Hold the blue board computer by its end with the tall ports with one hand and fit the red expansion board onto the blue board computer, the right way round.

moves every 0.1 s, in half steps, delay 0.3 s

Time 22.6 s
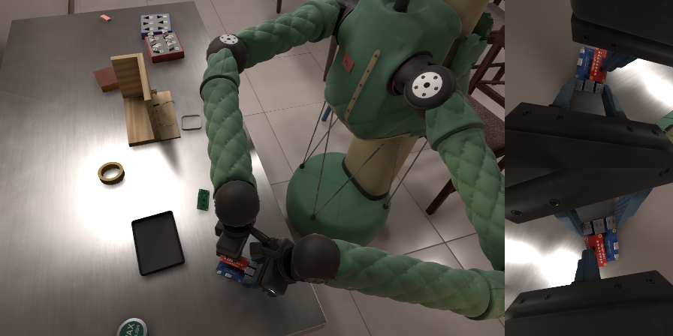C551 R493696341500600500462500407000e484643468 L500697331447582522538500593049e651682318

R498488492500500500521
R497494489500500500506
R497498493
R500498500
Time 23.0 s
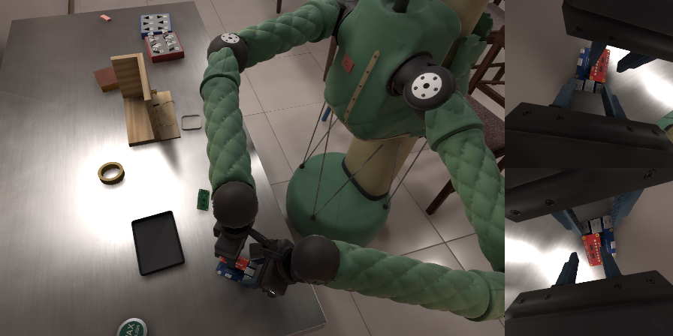C551 R492694339500600500462500407042e486641466 L500697330447582522538500593049e652681318

R501504503
R501510503
R501508503
R501502503
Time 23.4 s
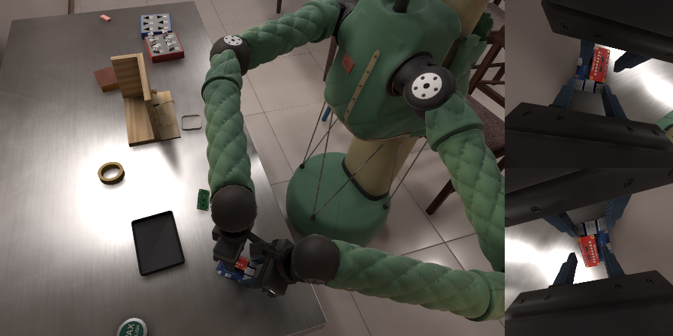C551 R491695338500600500462501407046e487642465 L500697331447582522538500593049e652681318

hold
R501498503500500500480
hold
R502496504
hold
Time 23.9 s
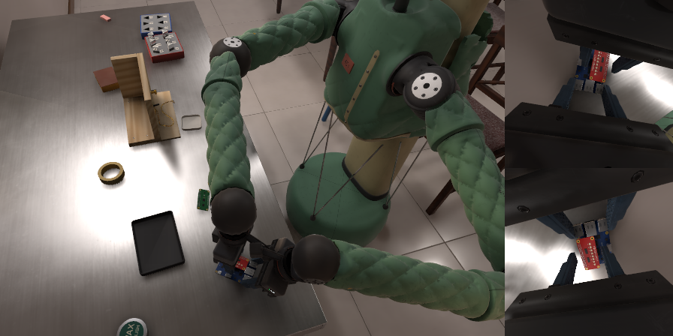C551 R491697338500600501462501407046e487643465 L500697331447582522538500593049e652681318

hold
hold
R501494503500500500496
R501492503
R502490504
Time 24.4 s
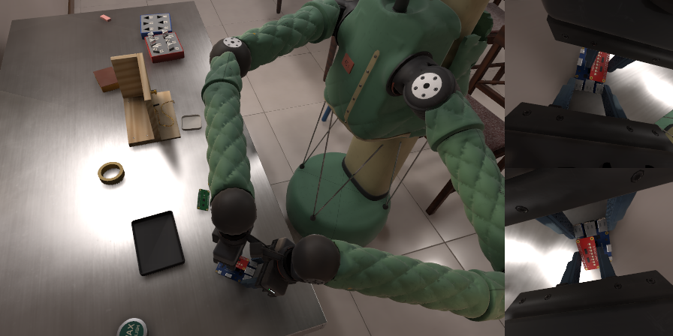C551 R491697338500600501462501407029e487643465 L500697331447582522538500593049e652681318

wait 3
R501496503
R501500503498500499524 L501500503498500499522
hold
hold
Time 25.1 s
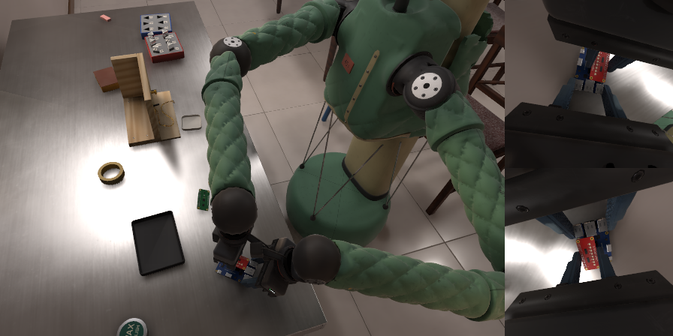C551 R491696338500600501462500407029e487643465 L500696331447582522538499593049e652681318

hold
L502496501
hold
R502494504 L501494503
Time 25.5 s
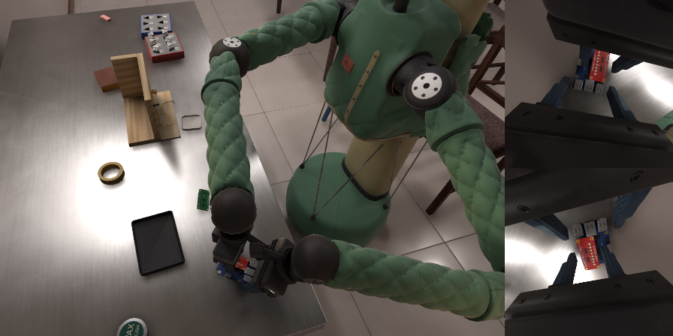C551 R491697338500600500462500407053e486643465 L500697331447582522538500593071e651681318

R500478504 L501482503
R493458507 L501466503
R475436513 L498444503
R458422518e510470495 L494428506
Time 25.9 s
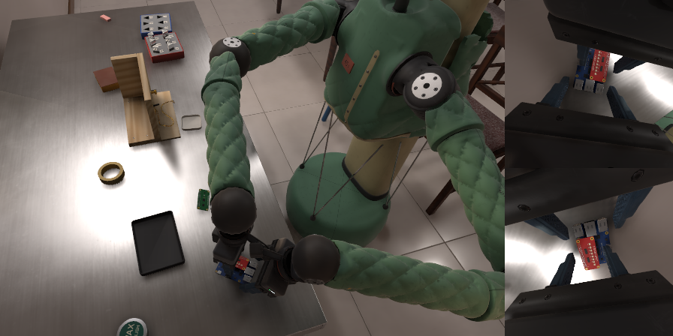C551 R491695338500600500462500407053e486642465 L500696330447582522538500593071e651681318

R445424524e506468501 L491424506
R440436528 L490430505
R450456523 L490446505
R469474516 L492466505
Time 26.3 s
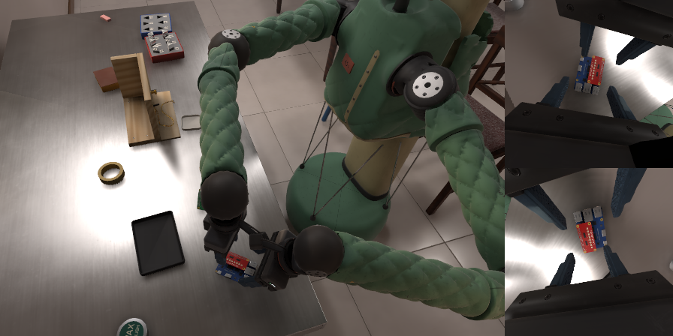C551 R482680341500600500462500407053e485634469 L499682331447582522538500593071e646680317

R489488507 L499482502
hold
hold
hold
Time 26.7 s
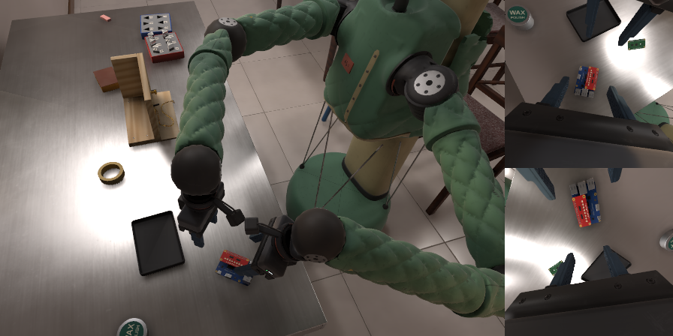C551 R475674344501600500462500407053e483632471 L497675331447582522538500593071e641681317

hold
hold
hold
R502498504 L501496503
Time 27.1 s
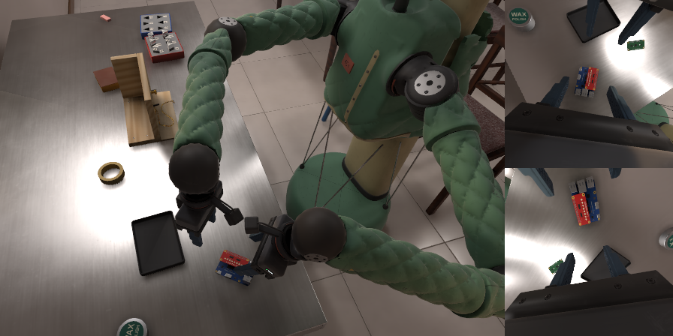C551 R475674344500600500462500407053e483632471 L497674331447582522538500593071e641680317

hold
hold
R501496503
hold
hold
L502496504
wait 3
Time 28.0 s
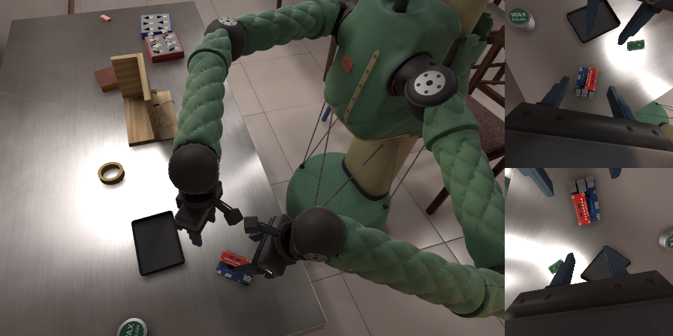C551 R474674344500600500462500407053e483632471 L497674331447582522538500593071e641680317

hold
hold
hold
hold
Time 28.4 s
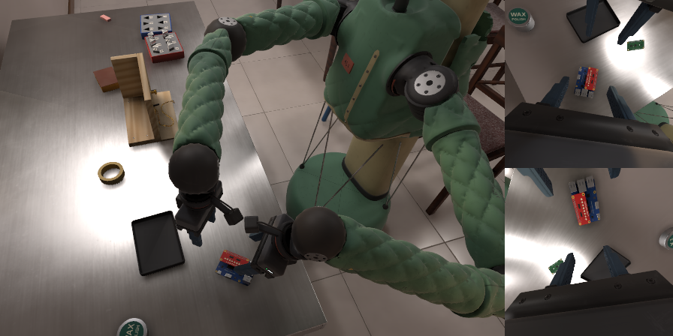C551 R474674344500600500462500407053e483632471 L497674331447582522538500593071e641680317

done
